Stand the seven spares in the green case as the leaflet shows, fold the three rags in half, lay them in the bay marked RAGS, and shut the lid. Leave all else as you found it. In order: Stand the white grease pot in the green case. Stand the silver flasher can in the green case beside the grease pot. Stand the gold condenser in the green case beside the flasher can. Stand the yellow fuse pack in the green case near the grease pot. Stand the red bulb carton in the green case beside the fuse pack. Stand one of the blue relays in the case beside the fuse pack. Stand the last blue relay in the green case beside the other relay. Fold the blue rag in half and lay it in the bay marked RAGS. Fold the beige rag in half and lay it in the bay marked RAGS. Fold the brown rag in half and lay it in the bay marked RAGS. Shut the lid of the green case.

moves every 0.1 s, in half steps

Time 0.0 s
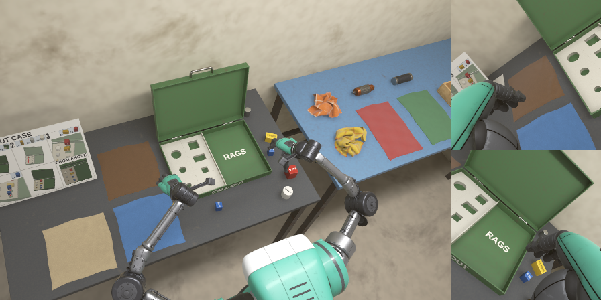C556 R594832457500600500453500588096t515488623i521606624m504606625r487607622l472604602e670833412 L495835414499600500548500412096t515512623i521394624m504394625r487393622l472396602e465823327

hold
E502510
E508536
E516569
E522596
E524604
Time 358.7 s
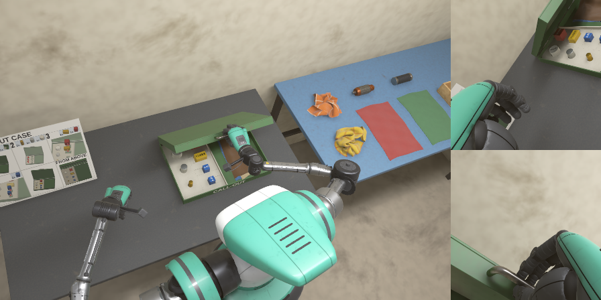C556 R542835484474576560470435569002t515537624i521554624m504555625r487556622l473554609e648808427 L454828396500600500490500400062t515491624i521415625m504415625r487414622l472412609e440790288

R518530459
R518532459498500499500
R517534461
R515536460498500499500
R516536463498500499500
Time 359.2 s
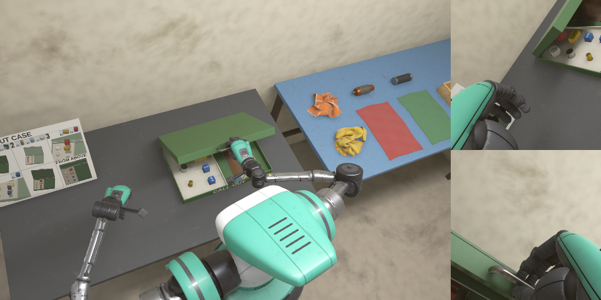C556 R546845475474576559469435570003t515537624i521554624m504555625r487556623l473554609e651808424 L454828396500600500490500400062t515491624i521415625m504415625r487414622l472412609e440790288

R515536465
R515540465497500498500
R514540466
R514542466
R513544468
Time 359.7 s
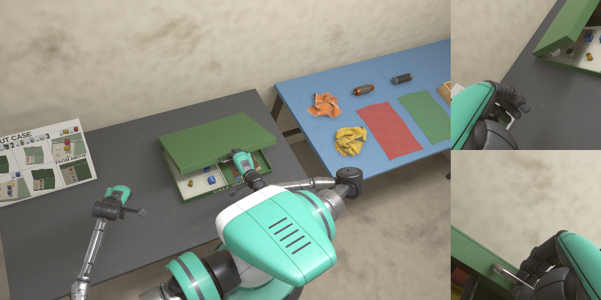C556 R550857467475577558469436571003t515537624i521555624m504555625r487556623l473554609e652811422 L454828396500600500490500400062t515491624i521415625m504415625r487414622l472412609e440790288

R512544470498500499500
R511544471
R511546471496500500500e497514493
R511546474e496512495
R509542478e495512497
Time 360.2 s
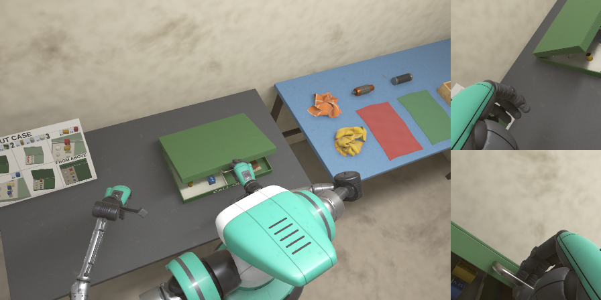C556 R552868462475578557469438572004t515537624i521555624m504556625r487557623l473554609e652814420 L454827396500600500490500400062t515491624i521415625m504415625r487414622l472412609e440790288

R508538479
R506536483
R505532484
R505528484498500499500
R506524487
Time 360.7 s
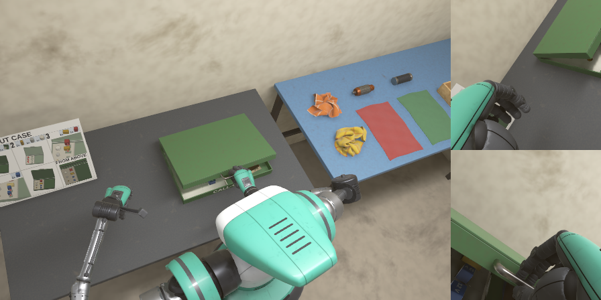C556 R553876459475578557468438572004t515537624i521555624m504556625r487557623l473554609e651818418 L454827396500600500490500400062t515491624i521415625m504415625r487414622l472412609e440790288

R505520489
R504514490
R504512490498502499500
hold
R501502494498500499500
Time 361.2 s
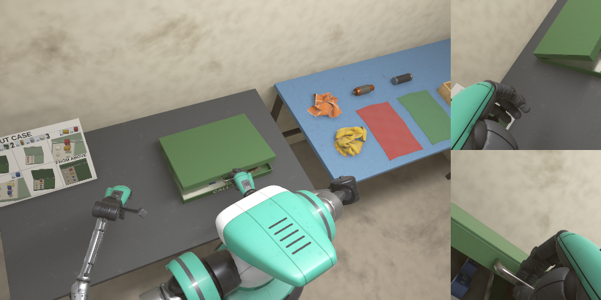C556 R554879458475579557469438572004t515537624i521555624m504556625r487557623l473554609e651820418 L454828396500600500490500400062t515491624i521415625m504415625r487414622l472412609e440790288

hold
hold
R502506497
R502512497
R503518495499500497500
R503520495
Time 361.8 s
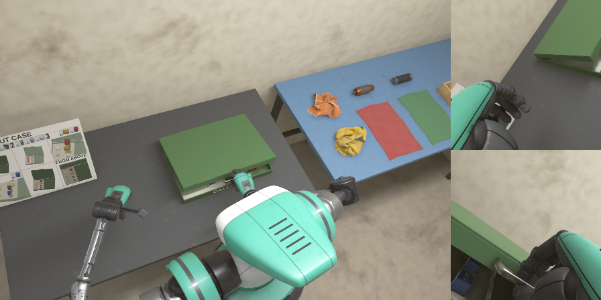C556 R554881458475579556468439572003t515538624i521555624m504556625r487557623l473554609e650820418 L454827396500600500490500400062t515491624i521415625m504415625r487414622l472412609e440790288

R501522494
R504524493i500494498r501497499
R504524493
R501526494497500501500
R501524494
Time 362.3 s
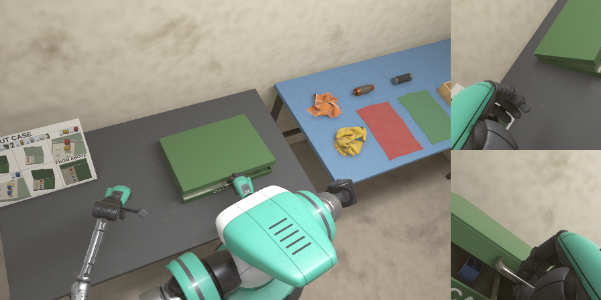C556 R554888457476579556468439572002t515538624i521554624m504555625r487556623l473554609e649823416 L454827396500600500490500400062t515491624i521415625m504415625r487414622l472412609e440790288

R503520495
R502518497l500499500
R502518497
R502514497
R501510498
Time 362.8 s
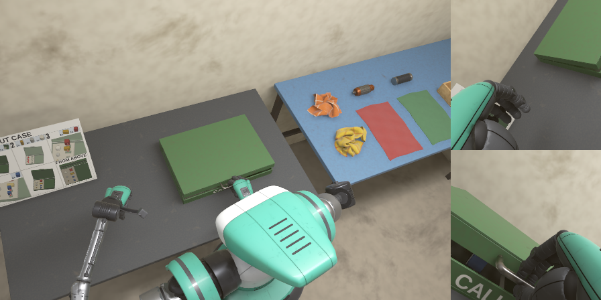C556 R555893457476580555468440573002t515538624i521554624m504555625r487556623l473553610e648826416 L454827396500600500490500400062t515491624i521415625m504415625r487414622l472412609e440790288

R501504498498502499500
hold
R501498498500500500500
hold
hold
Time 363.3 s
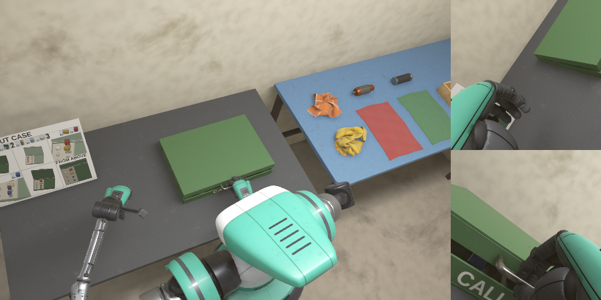C556 R555894456476580555467440573002t515538624i521554624m504555625r487556623l473553610e648826415 L454827396500600500490500400062t515491624i521415625m504415625r487414622l472412609e440790288

hold
R500498500
R499500502l499500500
R499502502
R500504500m501500500
R500506500l500501500
R500508500t501510496
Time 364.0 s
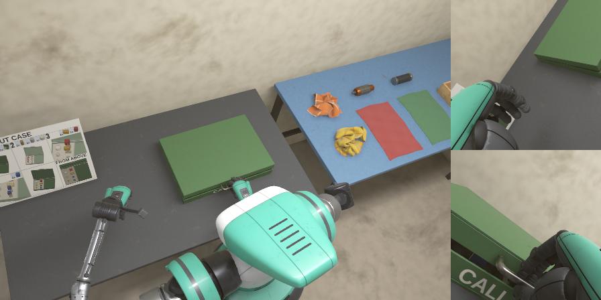C556 R555895456476580555468440573001t515538624i521554624m505555625r487556623l473553609e647827415 L454827396500600500490500400062t515491624i521415625m504415625r487414622l472412609e440790288

R500506500m500498499
R500504500
R500504500l500499500
R500506500499500502500m500499500
hold
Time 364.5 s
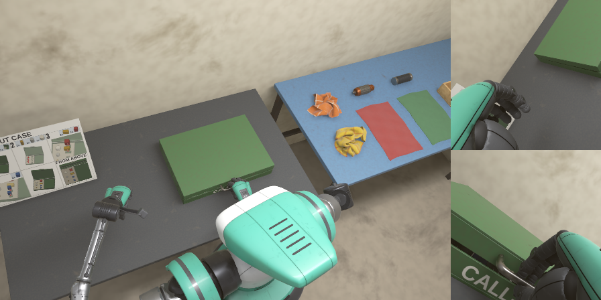C556 R555897456476580555468440573001t515538623i521553624m505554625r487556622l473553609e647828415 L454827396500600500490500400062t515491624i521415625m504415625r487414622l472412609e440790288

R500504500
R500504500
R500504500
R500502500
R500502500e494500506
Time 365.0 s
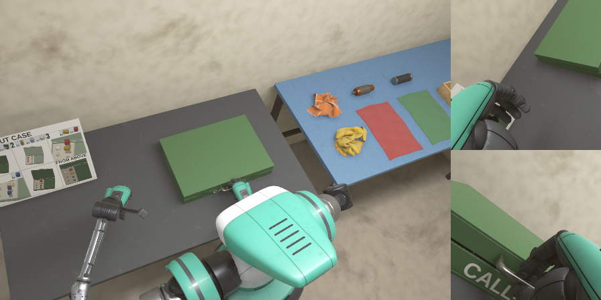C556 R555898456476580555468440573001t515538624i521553624m505554625r487556622l473553609e646828415 L454827396500600500490500400062t515491624i521415625m504415625r487414622l472412609e440790288

R500504500
R500504500
R500502500
R500502500
R500504500
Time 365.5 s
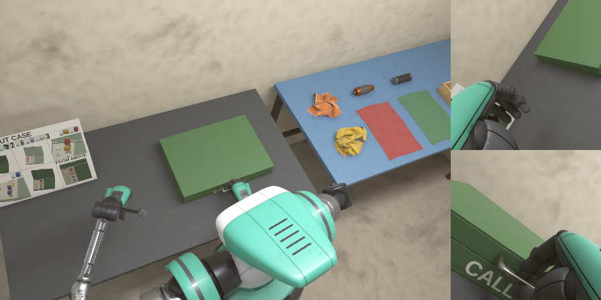C556 R555899456476580555468440573000t515538623i521553624m505554625r487555622l473553609e646829415 L454827396500600500490500400062t515491624i521415625m504415625r487414622l472412609e440790288

R500506500
hold
Rm500499499
R500504500
hold
Rt501509498
R501502498t501507498i500497499m499500500
Rt501505498i500498499
R501502498t500502499i500499500m500499500r500499500l500499500
R502502497t500500499i500499500m501499500r500499500l500499500
R502500497t500499500i500501500m501501500r500501500l500501500
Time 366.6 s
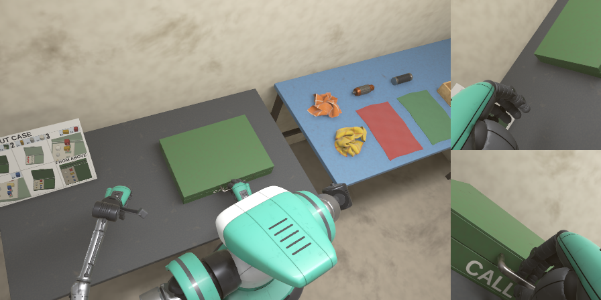C556 R555899456476580555468440573002t515537623i521554625m504554625r487556623l473554610e646829415 L454827396500600500490500400062t515491624i521415625m504415625r487414622l472412609e440790288

R503500495t500501500i500499500m500500499r500500499l500500499
Rt500501500i500500499m500501499r500500499l500501500
R501498494t500498500i500501499m500502499r500502499l500502500
Rt500491500i500508499m500508499r500507499l500510500
R501496494t500496500i499505500m500506500r501506499
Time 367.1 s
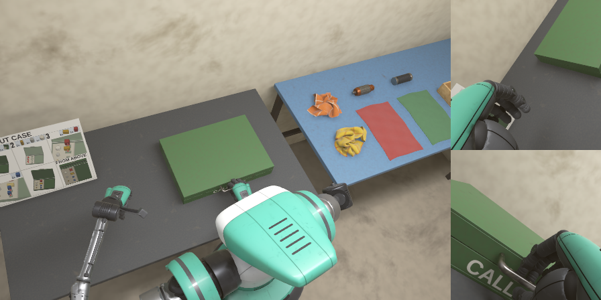C556 R555899455476580555468440573013t515533623i521560624m504561624r487562622l473561610e646829415 L454827396500600500490500400062t515491624i521415625m504415625r487414622l472412609e440790288

R504492493t500493501i499509501m500509501r501508499l500510499
R505486492i500505501m500505501r500505500l500506500
R507482488r500502500
R507478485t500498500
R508476484
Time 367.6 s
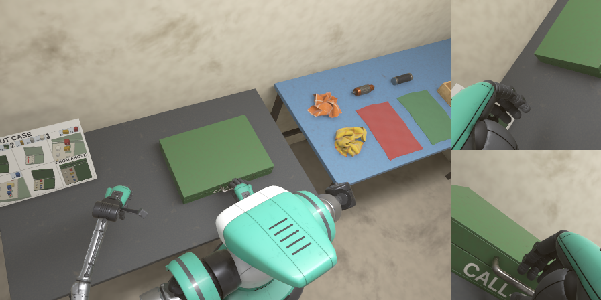C556 R556895452475580555468440573024t515528624i521566625m504567625r488567621l473569610e648826415 L454827396500600500490500400062t515491624i521415625m504415625r487414622l472412609e440790288

R508474484t500498500i500501500r500501500l500501500
R510474485t500499500
R512476489t500497500i500503500m500503500r500503500l500503500
R522476495498500499500t500496500i500504500m500504500r500503500l499503500
R529476502495500497500t500497500
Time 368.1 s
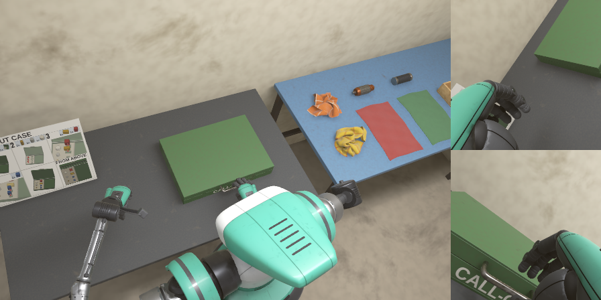C556 R560888450476580554468441574031t515524624i521570625m504570625r488570621l473572610e652822415 L454827396500600500490500400062t515491624i521415625m504415625r487414622l472412609e440790288

R538476507493500496500t500495500i500505500m500505500r500505500l500505500
R541476509492500497500t500497500i500503500m500503500r500503500l500503500
R543476510494500499500t500493500i500506500m500506500r500507500l500506500
R543476510494500499500t500497500i500502500m500502500r500502500l500502500
R543476510493500496500t500493500i500507500m500507500r500507500l500507500
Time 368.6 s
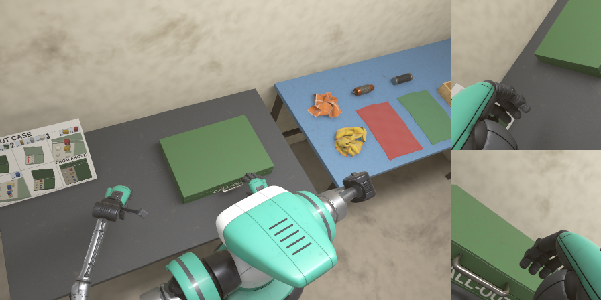C556 R570883451478584550466445577043t515518624i521576625m504576625r488577621l473578610e659807416 L454827396500600500490500400062t515491624i521415625m504415625r487414622l472412609e440790289

R545476511493502496500t500498500i500502500m500502500r500502500l500502500
R542476512493500496500t500493500i500507500m500507500r500507500l500507500
R543476510492500497500t500498500i500502500m500502500r500502500l500502499
R543476510492500497500t500493500i500507500m500506500r500506500l500506499
R543476510494500499500t501498500i500502500m500502500r500501500l500501500
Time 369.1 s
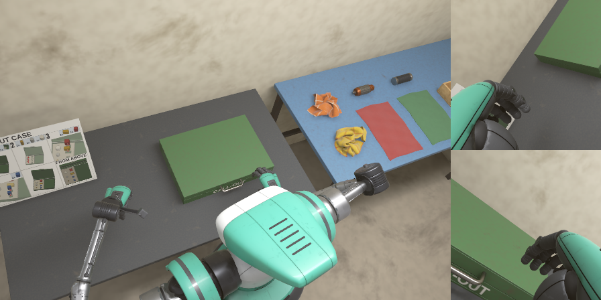C556 R582877454481588544465452581059t514510624i521584625m504584625r488584622l472587609e663790415 L454827396500600500490500400062t515491624i521415625m504415625r487414622l472412609e440790288

R544476513495500497500t501493500i500506500m500506500r500506500l500505500
R542476512493500496500t500498500i500501500m500502500r500502500l500501500
R539478510t500493500i500506500m500506500r500507500l500505498
R534480509494500499500t500498500i500502500m500502500r500502500l500502499
R526486507t500493500i500507500m500507500r500507500l500506498
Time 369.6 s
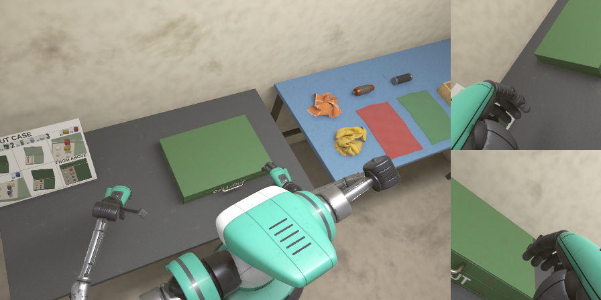C556 R592871457482590539464457583071t515504624i521589625m504589625r488590622l473592608e663774412 L454827396500600500490500400062t515491624i521415625m504415625r487414622l472412609e440790288

R518488504497500498500t500494500i500506500m500507500r500506500l500506498
hold
R503498502m500502500
hold
hold
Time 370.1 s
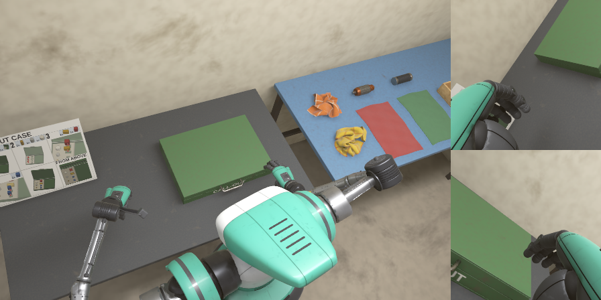C556 R594870457483591538464458583083t515498624i521595625m504596625r487596622l473597606e663771411 L454827396500600500490500400062t515491624i521415625m504415625r487414622l472412609e440790288

hold
hold
hold
hold
hold
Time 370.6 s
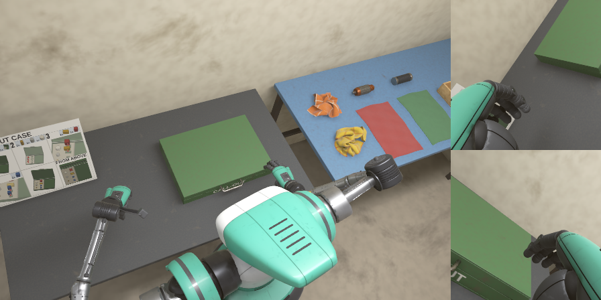C556 R594870457483591538464458583083t515498624i521595625m504596625r487596622l473597606e663771411 L454827396500600500490500400062t515491624i521415625m504415625r487414622l472412609e440790288

done
